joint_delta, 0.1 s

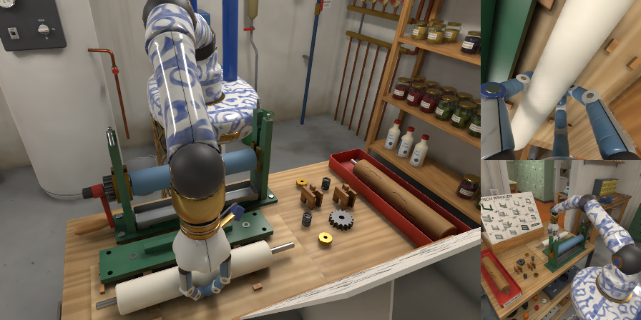R joints 26 65 21 59 -22 59 -5, 643 -174 23, -1 0 -100, 100 -1 -1, 26, tips 0 -52 146, 5 3 145, -5 3 146. Torso joints 584. Base. Camera 987 -261 519, -77 34 -54, 39 92 2

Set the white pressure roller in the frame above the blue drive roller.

R500500500498500503500518t500542487i460477455m540476454
